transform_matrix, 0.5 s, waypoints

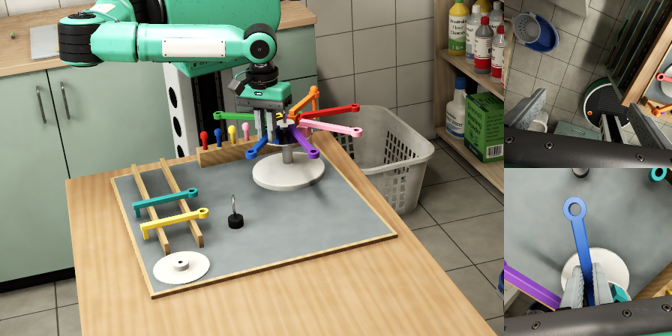R 609 -129 1011, 2 -3 -100, -79 -61 0, 13. L 569 348 1238, 0 0 -100, 0 -100 0, 110. Base. Camera 2109 -819 1794, -81 35 -46, 44 89 -9
right matrix: 0.611 -0.792 0.024 0.609 -0.791 -0.611 -0.026 -0.129 0.035 -0.003 -0.999 1.011; gripper: 0.013
left matrix: 1.000 0.001 -0.002 0.569 0.001 -1.000 -0.001 0.348 -0.002 0.001 -1.000 1.238; gripper: 0.110
base: 0.000 0.000 0.000

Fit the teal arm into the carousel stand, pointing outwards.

right matrix: 0.593 -0.805 0.029 0.608 -0.804 -0.594 -0.024 -0.130 0.036 -0.009 -0.999 1.027; gripper: 0.027
left matrix: 1.000 0.001 -0.001 0.569 0.001 -1.000 0.000 0.348 -0.001 0.000 -1.000 1.238
